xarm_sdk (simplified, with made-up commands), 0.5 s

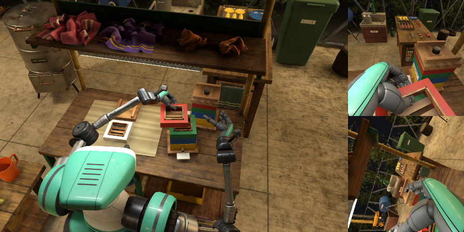R 524 -294 397, 63 77 10, 75 -56 -36, 96, tips 15 -12 123, 21 106 124, 4 106 125, -13 107 122, -28 104 102. L 669 -60 250, 11 -62 -78, -97 -22 4, 20, tips 16 -28 124, 21 -64 125, 4 -63 125, -13 -62 122, -27 -62 109. Base. Camera -303 -376 1264, 65 21 -73, 31 -95 0
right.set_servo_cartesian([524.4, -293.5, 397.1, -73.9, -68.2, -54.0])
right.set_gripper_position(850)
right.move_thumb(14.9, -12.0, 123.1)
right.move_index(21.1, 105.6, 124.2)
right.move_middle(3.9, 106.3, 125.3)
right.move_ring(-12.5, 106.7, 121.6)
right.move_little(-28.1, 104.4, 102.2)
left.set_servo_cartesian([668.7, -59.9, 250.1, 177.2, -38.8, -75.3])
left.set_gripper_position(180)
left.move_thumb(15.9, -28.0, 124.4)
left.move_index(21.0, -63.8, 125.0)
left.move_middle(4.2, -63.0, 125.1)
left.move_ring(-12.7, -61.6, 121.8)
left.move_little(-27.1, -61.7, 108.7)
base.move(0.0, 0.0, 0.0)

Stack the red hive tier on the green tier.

right.set_servo_cartesian([524.0, -293.4, 397.3, -73.9, -68.2, -54.0])
left.set_servo_cartesian([673.6, -105.2, 228.5, 176.9, -38.7, -74.2])
left.set_gripper_position(52)
left.move_thumb(17.4, -55.2, 114.3)
left.move_index(20.5, -51.2, 120.7)
left.move_middle(4.8, -54.5, 122.0)
left.move_ring(-12.0, -57.2, 120.4)
base.move(0.1, 0.2, 0.0)
